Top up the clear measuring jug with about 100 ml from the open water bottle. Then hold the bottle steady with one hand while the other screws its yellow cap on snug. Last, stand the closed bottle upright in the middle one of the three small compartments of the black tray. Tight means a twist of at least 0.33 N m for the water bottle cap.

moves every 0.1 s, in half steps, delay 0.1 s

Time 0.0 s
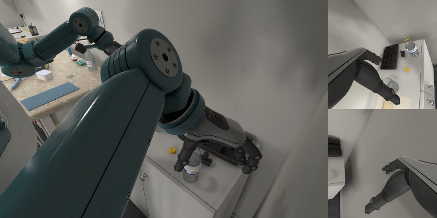C536 R520570302500600500600500503096t515488623i521606624m504606625e469531233 L468575394500600500400500497096t515512623i521394624m504394625e378554397

hold
R501498506502500500500 L502498500498500498500
R505496515508500500500e503494506 L506496497493498497500
R510490533516500501500e507482507 L513494493487496496500
R516484550525500501500e511476512 L523490491478494494500
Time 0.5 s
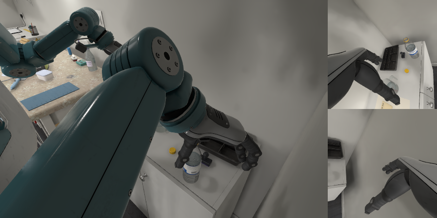C536 R521569306500600506600500503096t515488623i521606624m504606625e469529234 L470575393502600495400502496096t515512623i521394624m504394625e379555396

R520482559533500500500 L528488488472492491500
R518480560537500501500 L532486486467492490500
R514480552539500501500 L534484485466492490500
R513480544539500501500 L534484485466490490500
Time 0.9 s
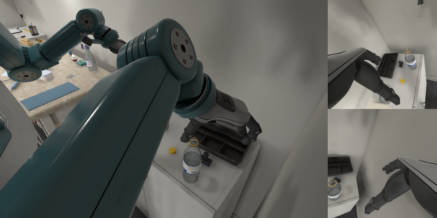C536 R525565319499595530600500503096t515488623i521606624m504606625e470528237 L476572390509596474401506489096t515512623i521394624m504394625e384558394

R509482537539500501500 L534484485466490490500
R506482531539500501500 L534486485465490488500
R505484526539500501500 L534486485465490488500
R504484520539500501500 L531486484466490490500
